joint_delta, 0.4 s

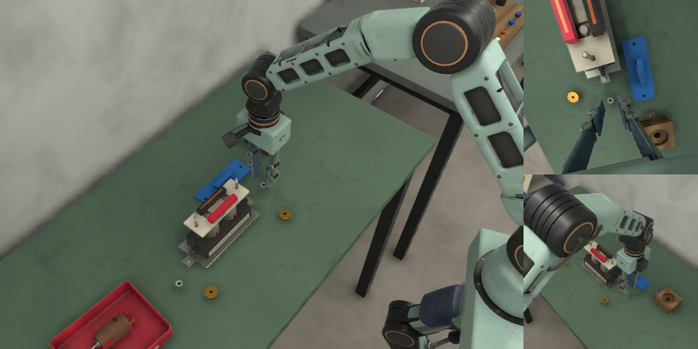R joints 29 41 16 91 -14 50 -76, 550 -161 918, 0 0 -100, 93 -36 0, 29. Torso joints 374. Base. Camera 333 531 1841, 19 -59 -79, -95 -31 1

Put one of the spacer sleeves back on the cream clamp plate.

R495530492506491464507500 B500500500
